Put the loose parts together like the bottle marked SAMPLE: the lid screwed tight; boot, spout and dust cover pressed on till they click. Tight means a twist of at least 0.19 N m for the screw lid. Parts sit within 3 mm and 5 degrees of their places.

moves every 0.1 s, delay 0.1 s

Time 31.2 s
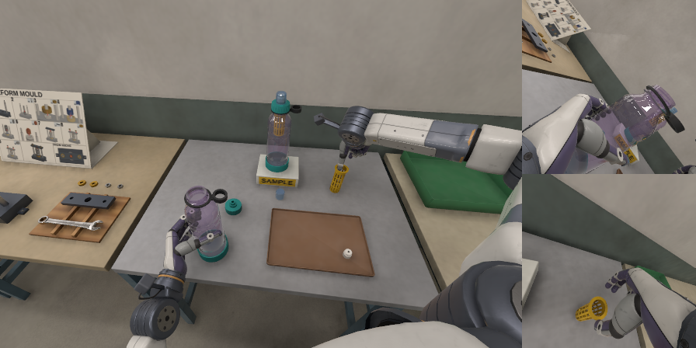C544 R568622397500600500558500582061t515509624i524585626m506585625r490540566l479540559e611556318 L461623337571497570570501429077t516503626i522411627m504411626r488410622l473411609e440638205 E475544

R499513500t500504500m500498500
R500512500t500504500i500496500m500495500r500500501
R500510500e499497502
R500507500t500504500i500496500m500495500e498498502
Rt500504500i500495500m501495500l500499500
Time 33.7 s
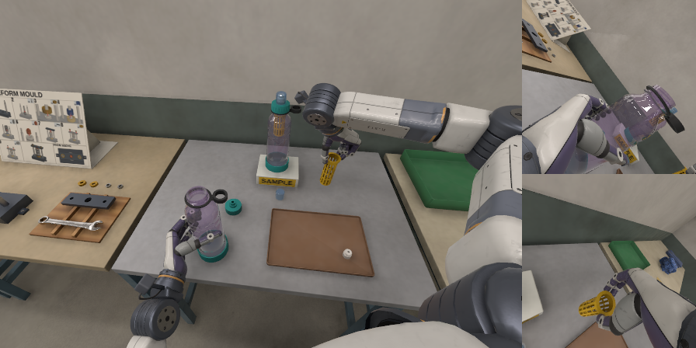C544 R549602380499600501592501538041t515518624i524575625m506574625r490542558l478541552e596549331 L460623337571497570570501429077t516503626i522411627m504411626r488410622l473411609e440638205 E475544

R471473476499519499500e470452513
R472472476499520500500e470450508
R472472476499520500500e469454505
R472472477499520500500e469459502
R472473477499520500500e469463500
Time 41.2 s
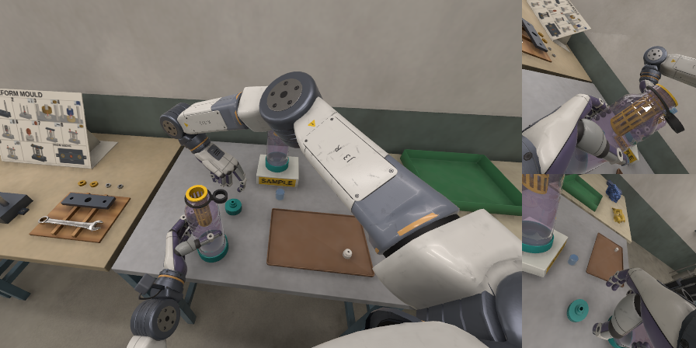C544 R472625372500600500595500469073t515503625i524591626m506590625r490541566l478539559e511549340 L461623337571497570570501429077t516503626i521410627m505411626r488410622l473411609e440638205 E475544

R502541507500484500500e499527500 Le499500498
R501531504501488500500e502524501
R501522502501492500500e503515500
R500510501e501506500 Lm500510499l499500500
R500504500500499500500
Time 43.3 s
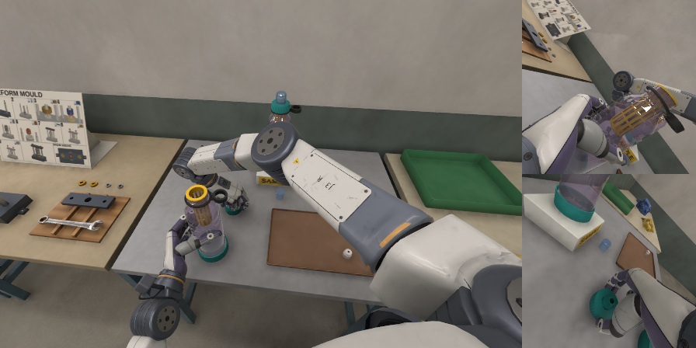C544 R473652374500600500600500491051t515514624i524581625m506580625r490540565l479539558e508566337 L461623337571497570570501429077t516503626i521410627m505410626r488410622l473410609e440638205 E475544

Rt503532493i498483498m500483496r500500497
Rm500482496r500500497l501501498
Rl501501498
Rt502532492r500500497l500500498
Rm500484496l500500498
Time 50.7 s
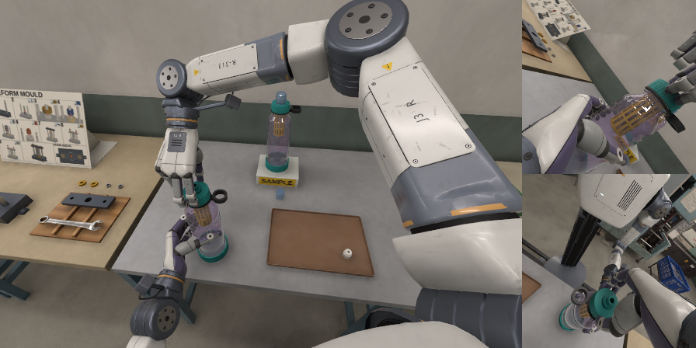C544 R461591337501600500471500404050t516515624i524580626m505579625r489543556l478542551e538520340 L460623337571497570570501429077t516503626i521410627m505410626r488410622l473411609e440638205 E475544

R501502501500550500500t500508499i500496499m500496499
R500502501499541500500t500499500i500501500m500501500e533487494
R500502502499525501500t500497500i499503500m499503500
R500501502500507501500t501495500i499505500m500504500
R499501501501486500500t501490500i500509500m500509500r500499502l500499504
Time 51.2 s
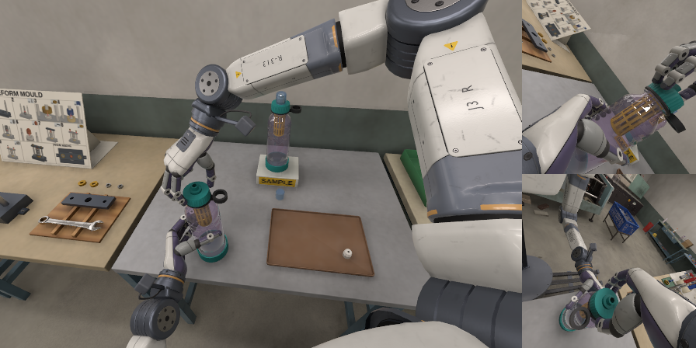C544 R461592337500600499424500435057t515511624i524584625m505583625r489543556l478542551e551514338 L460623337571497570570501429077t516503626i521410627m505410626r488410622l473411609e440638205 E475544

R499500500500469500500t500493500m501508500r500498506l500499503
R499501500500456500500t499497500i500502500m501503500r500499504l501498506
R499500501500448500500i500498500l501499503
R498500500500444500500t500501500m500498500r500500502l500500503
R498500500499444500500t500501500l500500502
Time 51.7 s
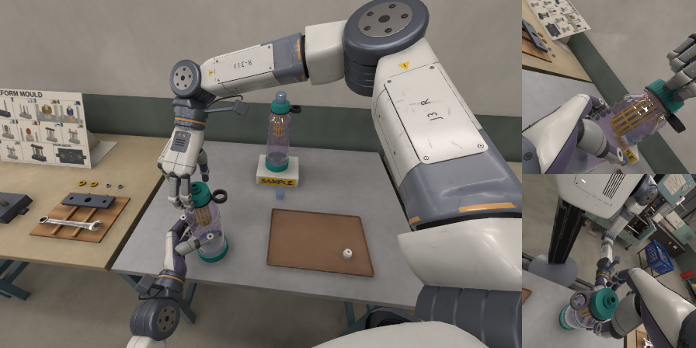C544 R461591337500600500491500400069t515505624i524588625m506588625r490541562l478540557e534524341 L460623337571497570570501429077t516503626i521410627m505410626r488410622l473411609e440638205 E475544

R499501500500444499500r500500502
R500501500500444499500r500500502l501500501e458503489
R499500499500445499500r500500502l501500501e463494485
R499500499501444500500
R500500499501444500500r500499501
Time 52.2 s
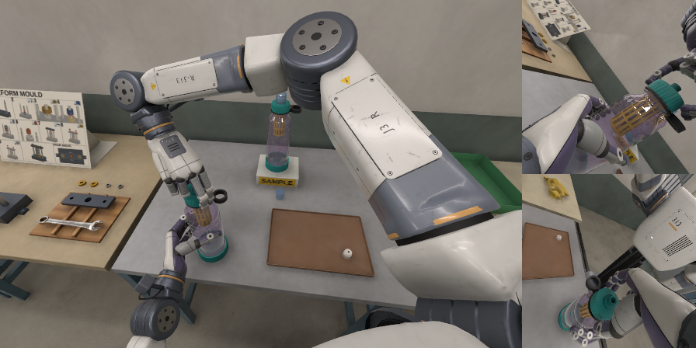C544 R461592337499600499580500439068t515505624i524588625m506588625r490541565l479539559e515525337 L461623337571497570570501429077t516503626i521410627m505410626r488410622l473411609e440638205 E475544

R500500500501444500500e487489490
R500499501501444499500r500499501
R500499500500444499500
R500500500500444500500
R501501501500445500500e516484499
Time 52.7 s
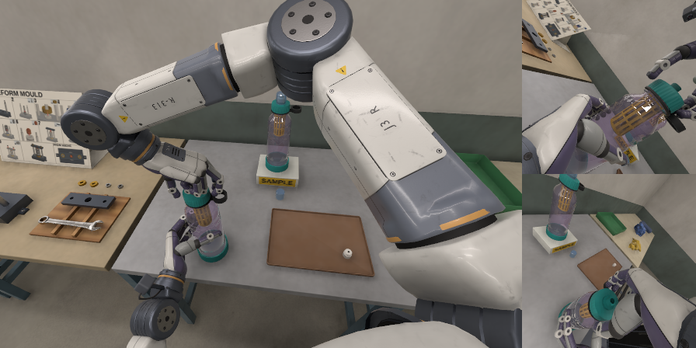C544 R461592337500600499594500535068t515505624i524588625m506588625r490540566l479539559e514519334 L461623337571497570570501429077t516503626i521410627m505410626r488410622l473411609e440638205 E475544

R500500500500445500500
R500499500500445500500
R500500500500444501500
R501500501500446501500t500505500i500495500m500495500
R501500501500451500500e540497507
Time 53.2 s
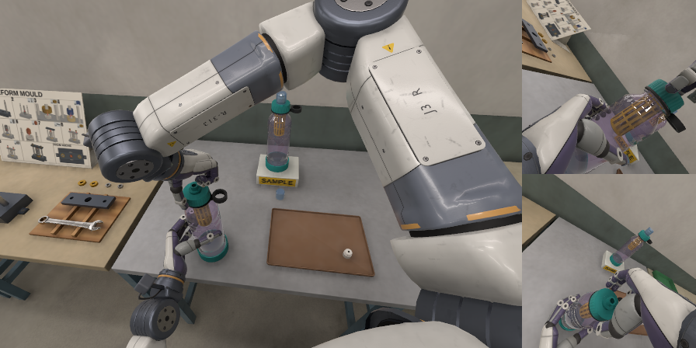C544 R461591337500600499520501598065t515506624i524587625m506587625r490540566l479539559e530514336 L461623337571497570570501429077t516503626i521410627m505410626r488410622l473411609e440638205 E475544

R500500501500460500500t500505500i500495500m500495500
R500501500500476500500t500504500i500495500m500495500
R500501500t500504500i500495500m500495500
Rt500504500i500495500m500495500
Rt500505500i500498500m500498500
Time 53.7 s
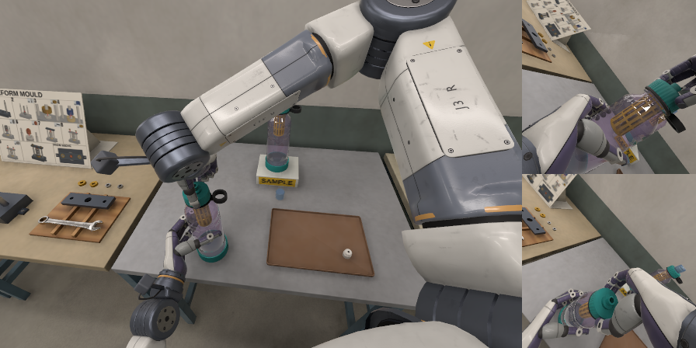C544 R461591337500600500482500598054t515511624i524580626m506580625r490540566l479539559e540514338 L460623337571497570570501429077t516503626i521410627m505411626r488410622l473411609e440638205 E475544

Rt501518498i499492499m500493498r500501498l500500498
Rt502529494i498487498m500487497r500500497
Rt502532493i498485498m500486496l501500497
Rt503533492i499482497m500483496r500500497
R500500501500502500500r500500497l501501498
R500500501500515500500l500500498
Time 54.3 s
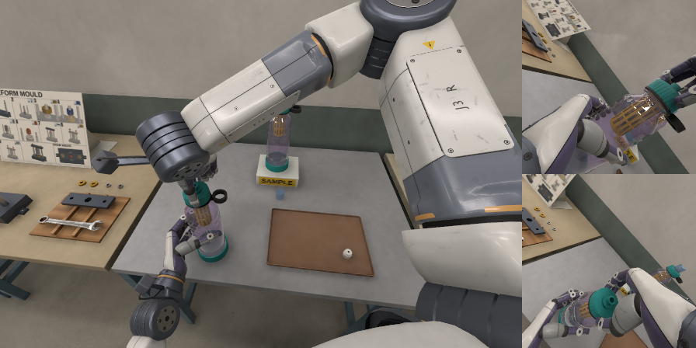C544 R461591337500600500483500599050t515514624i524580625m506579625r490540562l479540556e540514338 L460623337571497570570501429077t516503626i521410627m505411626r488410622l473411609e440638205 E475544

R499500500500530500500r500500497l500500498
R498501500500543500500
R498501500500550500500i497483497r500501497l500501498e459501491
R499501501500554499500
R499501501500554499500
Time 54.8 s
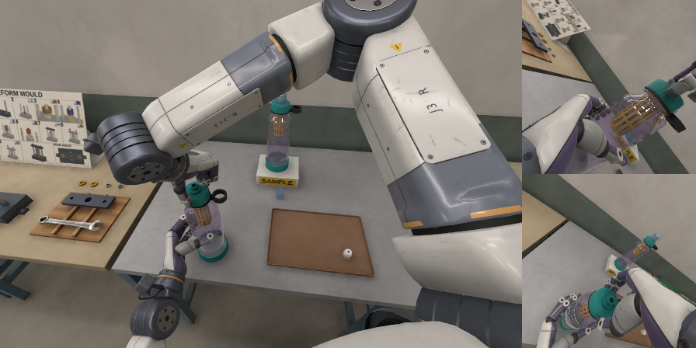C544 R461591337499600500547501588050t515514624i524579625m507579625r490540558l478540553e522515335 L460623337571497570570501429077t516503626i521410627m505410626r488410622l473411609e440638205 E475544

R499501501500555499500r500501499l500501498
R499501501500554500500
R500501501500554500500e486513500
R500501501500554500500t504532492r500501499
R500501501499555500500
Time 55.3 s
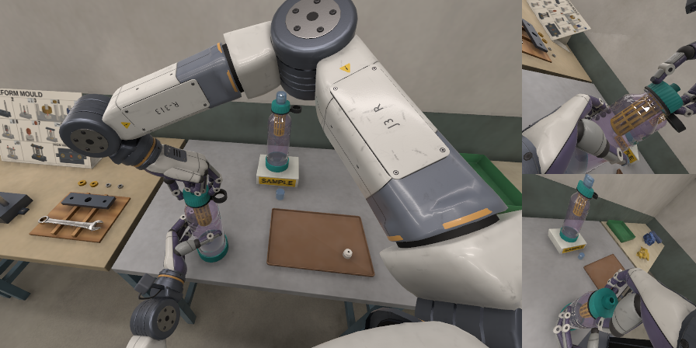C544 R461592337500600500599500512050t515514624i524579625m507579625r490542557l478542551e512522334 L461623337571497570570501429077t516503626i521410627m505410626r488410622l473411609e440638205 E475544

R500501502499555500500
R500501503500554500500e510508508
R500501502500553500500
R500501502500555500500
R501501502500555500500e532499511
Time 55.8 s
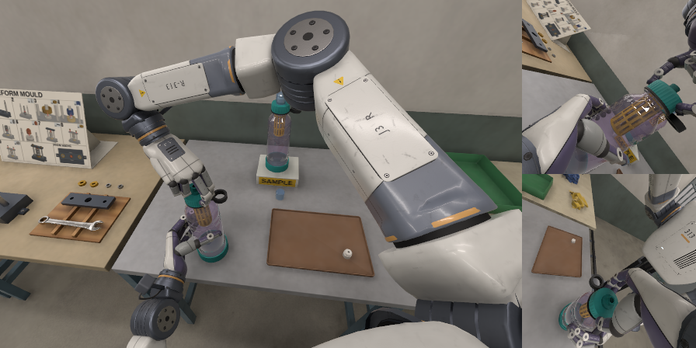C544 R461592337500600500566500425050t515514624i524579625m506579625r490542556l478542551e519526338 L461624337571497570570501429077t516503626i521410627m505410626r488410622l473411609e440638205 E475544

R501501502500555501500
R501501502500552501500
R501500502499540501500
R501500502499528501500
R500500501500521500500e518492499 Li500510501r499507500
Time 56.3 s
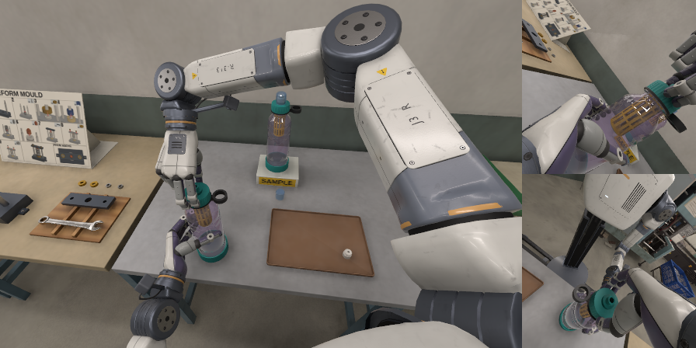C544 R461592337500600500487500401050t513514624i524579625m507579625r490542556l478542551e535524342 L460624337571497570570501429077t516503626i521410627m505410626r488410622l473411609e440638205 E475544

R500500501500518500500t507532492m499483495r499501500
R500500501500514501500
R500500502500510501500
R500500501500508500500t509533492
R500500501500507500500
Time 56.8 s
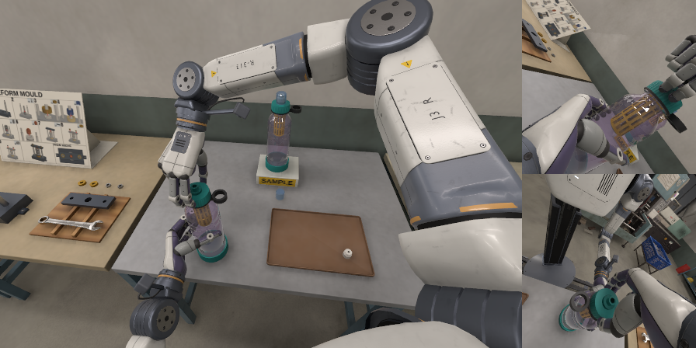C544 R461592337500600499463499407050t512514624i524579625m507580625r489543556l478542551e541521341 L460623337571497570570501429077t516503626i522410627m505410626r488410622l473411609e439638205 E475544

R500500500500499500500 L500500500500500500500
R500500501500497500500
hold
hold
hold
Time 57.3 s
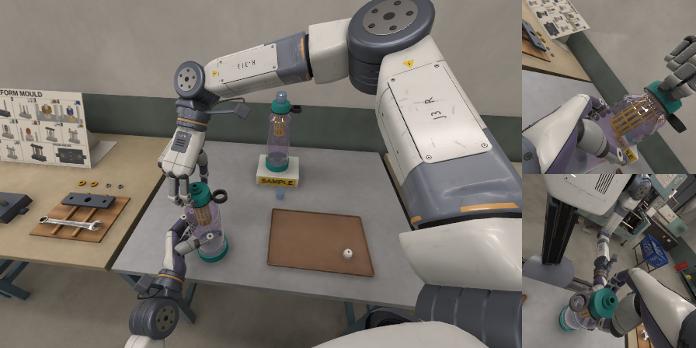C544 R461592337500600499463499407050t514514624i524579625m506579625r489543556l478542551e541521341 L461623337572497569570501428077t515503626i521410627m505411626r487410622l473411609e439638205 E475544

Rt507528494i498485498m499485496
R500500500500500500500t503512499i499494500m499494499
Rt500499500i500501500m500501500
Rt500497500i500503500m500503500
Rt501496500i500504500m500504500
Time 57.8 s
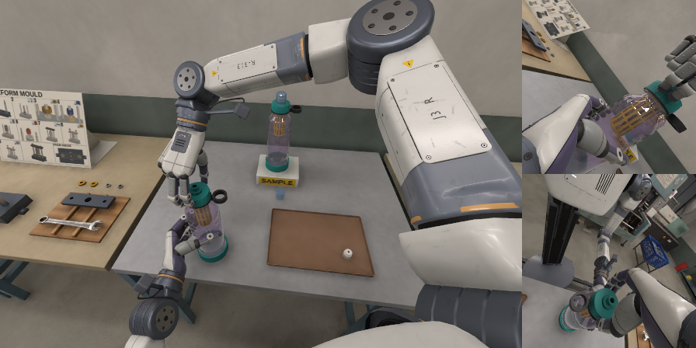C544 R461592337500600499464500407055t514512624i524581626m506582625r489543556l478542551e541521341 L461623337572497570570501428078t515503626i521410627m505411626r487410622l473411609e439638205 E475544

Rt501489500i500511500m500511500r500498503l500499503
Rt501492500i500508500m500509500r501497504
Rt500496500i499504500m500504500r501497504l501498506
Rm500499500r500499505l501499503
Rt500501500r500500504
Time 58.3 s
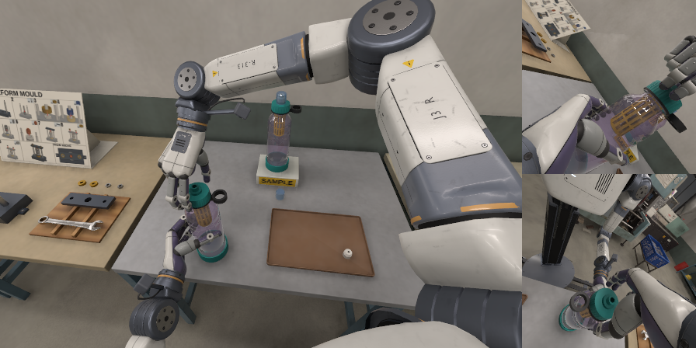C544 R461592337500600499463500407072t515503625i524590626m506590626r490540561l478539556e541521341 L460623337571497570570501429078t515503626i521410627m505411626r487410622l473411609e439638205 E475544

Rr500501503l500500502
R500500500r500500502
Rr500500502
Rl500500502 Lm499510498r501507500l500502501
R500494500500498500500t500499500m500501500
R500484500500495500500l501500501 L500502500
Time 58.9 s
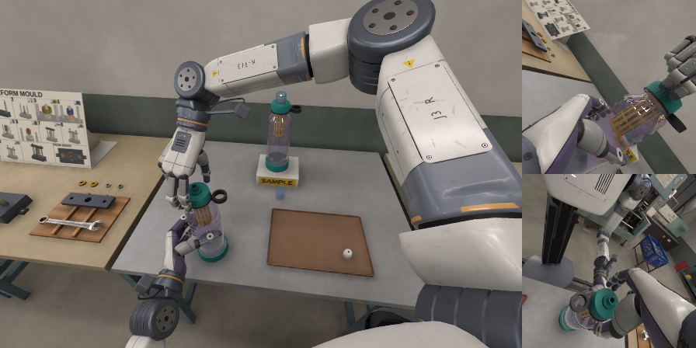C544 R461591337500600499464500407071t515504625i523590626m506590626r490540566l478539559e541521341 L460623337571497570570501429078t515503626i521410627m504411626r488411622l472411609e439638205 E475544

R502476500500490500500t500511500i500490500m500488500
R507472499500486500500m500488500
R517482499500483500500t500510500i500491500m500488500
R531501499500482500500t500509500
R541518498500482500500t500503500i500494500m500495500 L500502501
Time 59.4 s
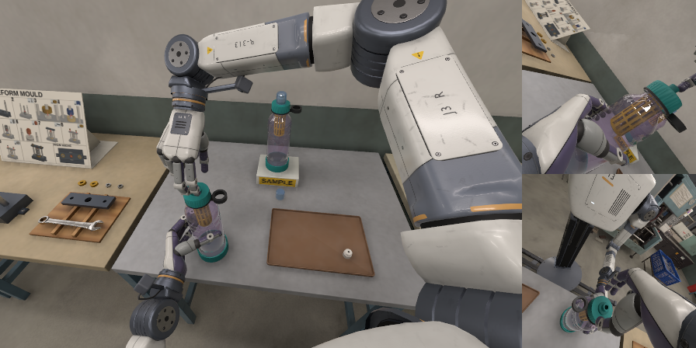C544 R469582337500600500489500401047t515516625i523579626m506576626r490540566l479539559e543519340 L461623337571497570570502429078t515503626i521410627m504411626r488411622l472411609e439638205 E475544

R546526498500482500500t500503500i500494500
R548529497500481499500t500502499i500497499m500497499e525509503
R547529497500481499500t501511498i500495499m500494498r500501498l500500499e525508501
R547529497500481500500t500501500i500499500m500501500r500500501l500499500e526510501
R548530498500481500500r500500501l500500501e527511500
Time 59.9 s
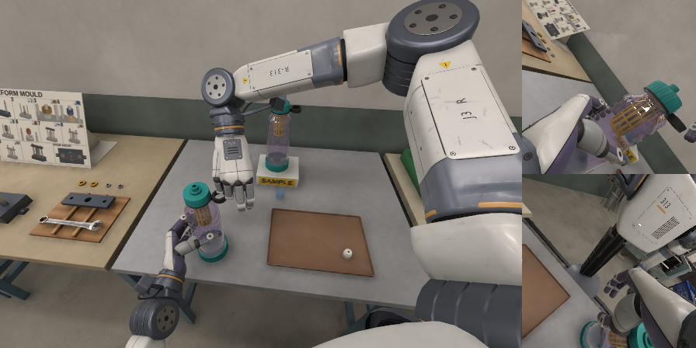C544 R493597335500600500523500403032t515524624i523572625m506570624r490540565l479539559e558523341 L461623337571497570570502429078t516503626i521410627m504411626r488411622l472411609e439638205 E475544

R548529498500481499500t500496501m500503501l500500501
R548529497500481499500i500501500
R547529497500482499500e531523499
R547530497500482499500
R548530498500481500500
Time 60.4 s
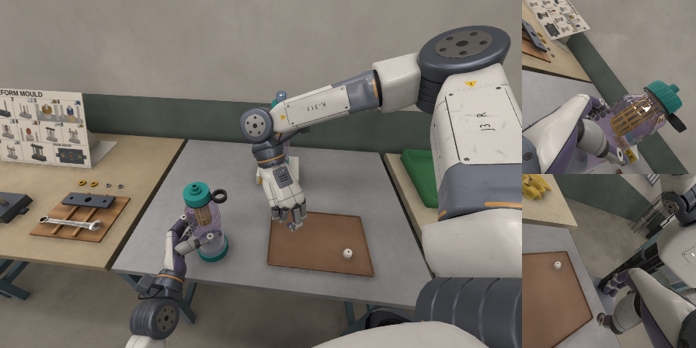C544 R518612333500600500554500416038t515520625i523573626m506573625r490540566l479539560e574533340 L460623337571497570570502429078t516503626i521410627m504411626r488411622l473411609e439638205 E475544

R548529497500481500500e533520491
R547529497500481499500e533524490
R547529498500482499500
R548530498500481499500e535520484
R547529497500481500500e536522480
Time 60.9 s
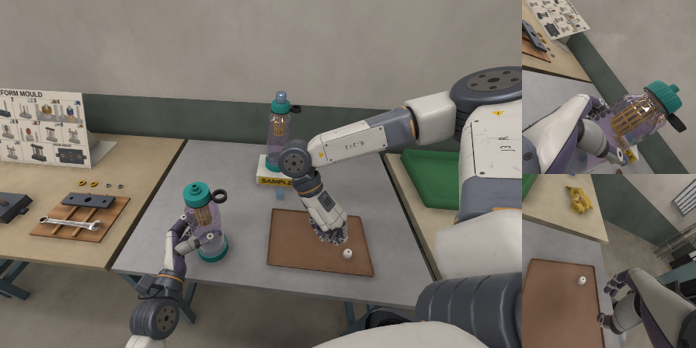C544 R543628332500600500579500439038t515520625i523573626m506573625r490540566l479539560e591543334 L460623337571497570570502429078t516503626i521410627m504411626r488411622l473411609e439638205 E475544

R545529497500482500500e534523478
R541529498500483499500e529523479
R530527498501485499500e521521483 Le499499501
R515523499501489499500e509516492
R505516500501494500500e499508500
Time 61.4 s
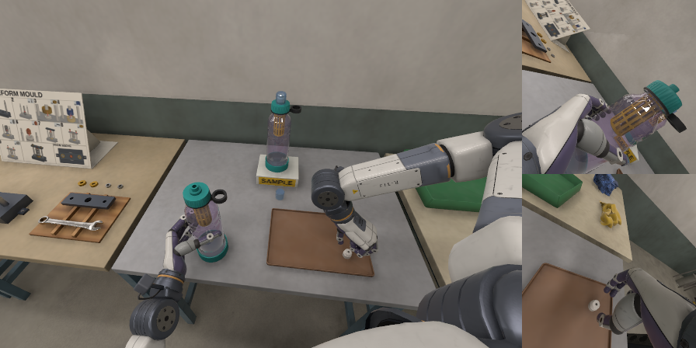C544 R561642330500600500593500464038t515520625i523573626m506573625r490540566l479539560e604554325 L460623337571497570570502429078t516503626i521410627m504411626r488411622l473411609e439638205 E475544

R500508502500498500500e497503502 Lm501510498r500506500
hold
R500500500
hold
R500503500t500504500i500498500m500498500
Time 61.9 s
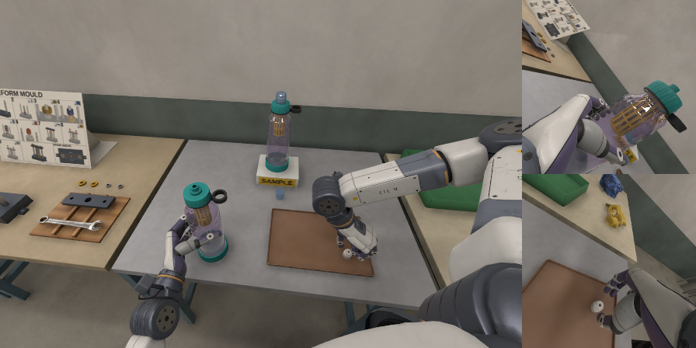C544 R561644331500600500594500465038t515520625i523573626m506573625r490540566l479539560e604555325 L460623337571497570570502429078t516503626i521410627m504411626r488411622l473411609e439638205 E475544

R500510501t501510498i500495499m500495499r500500498l500500498
R500515501t500505499i500497499m500498499r500500499l500500499
R500515501t500498500i500499500m500499500r499500500l500500501
R500514500t499501501i500497501m500496501r500500501l500500501
R500512501m500496501r500500501
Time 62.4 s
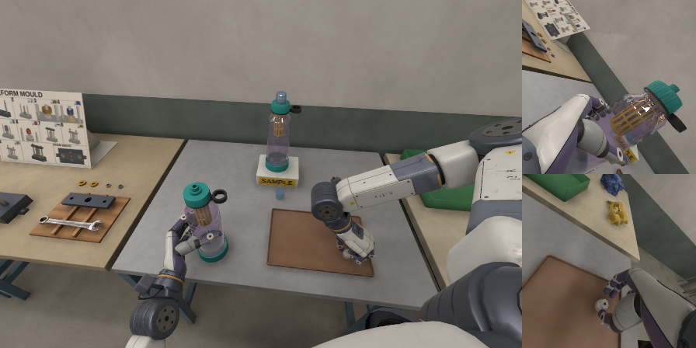C544 R561650331500600500594500465030t515525624i523569625m506569625r490540566l478539560e601557327 L460623337571497570570502429078t516503626i521410627m504411625r488411622l473411609e439638205 E475544

R500509501i500495500m500495500
R500504500t500504500i500494500m500494500
Rt500504500i500494500
Rt500504500i500494500m500495500
Rt500501499i500498499m500499499
